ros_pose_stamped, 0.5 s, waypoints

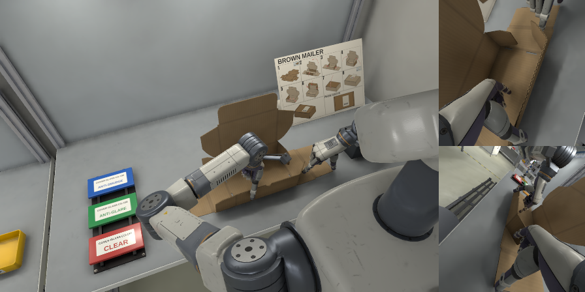R 433 -213 30, 1 9 -100, 16 98 9, 72, tips 15 -13 123, 16 105 124, 7 43 74, -10 40 66, -21 39 60. L 436 46 39, -36 24 -90, -75 50 44, 63, tips 15 8 123, 15 -97 126, 6 -43 75, -10 -40 66, -21 -38 60. Base. Camera -62 303 868, 65 -18 -74, -33 -94 -5
right_pose: {position: {x: 0.4327, y: -0.2132, z: 0.0304}, orientation: {x: 0.082, y: 0.996, z: 0.045, w: 0.001}}
right_gripper: {position: 0.0715}
right_thumb: {thumb_x: 0.0153, thumb_y: -0.0127, thumb_z: 0.1227}
right_index: {index_x: 0.0163, index_y: 0.1046, index_z: 0.1242}
right_middle: {middle_x: 0.0067, middle_y: 0.0431, middle_z: 0.0736}
right_ring: {ring_x: -0.0097, ring_y: 0.0402, ring_z: 0.0660}
right_little: {little_x: -0.0213, little_y: 0.0391, little_z: 0.0596}
left_pose: {position: {x: 0.4356, y: 0.0459, z: 0.0389}, orientation: {x: 0.460, y: -0.859, z: -0.198, w: 0.105}}
left_gripper: {position: 0.0629}
left_thumb: {thumb_x: 0.0155, thumb_y: 0.0075, thumb_z: 0.1232}
left_index: {index_x: 0.0153, index_y: -0.0973, index_z: 0.1258}
left_middle: {middle_x: 0.0063, middle_y: -0.0434, middle_z: 0.0748}
left_ring: {ring_x: -0.0100, ring_y: -0.0405, ring_z: 0.0660}
left_little: {little_x: -0.0212, little_y: -0.0385, little_z: 0.0603}
base: {forward: 0.0000, left: 0.0000, turn_left: 0.000}

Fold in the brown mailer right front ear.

right_pose: {position: {x: 0.4342, y: -0.1291, z: 0.0304}, orientation: {x: 0.084, y: 0.996, z: 0.041, w: 0.003}}
right_gripper: {position: 0.0714}
right_thumb: {thumb_x: 0.0154, thumb_y: -0.0119, thumb_z: 0.1232}
right_index: {index_x: 0.0154, index_y: 0.1054, index_z: 0.1238}
right_middle: {middle_x: 0.0067, middle_y: 0.0431, middle_z: 0.0737}
right_ring: {ring_x: -0.0097, ring_y: 0.0403, ring_z: 0.0660}
right_little: {little_x: -0.0207, little_y: 0.0389, little_z: 0.0593}
left_pose: {position: {x: 0.4300, y: 0.0513, z: 0.0272}, orientation: {x: 0.458, y: -0.852, z: -0.222, w: 0.117}}
left_gripper: {position: 0.0602}
left_thumb: {thumb_x: 0.0158, thumb_y: 0.0069, thumb_z: 0.1235}
left_index: {index_x: 0.0174, index_y: -0.0913, index_z: 0.1271}
left_middle: {middle_x: 0.0063, middle_y: -0.0434, middle_z: 0.0747}
left_ring: {ring_x: -0.0101, ring_y: -0.0398, ring_z: 0.0660}
left_little: {little_x: -0.0206, little_y: -0.0387, little_z: 0.0603}
base: {forward: 0.0000, left: 0.0006, turn_left: 0.000}
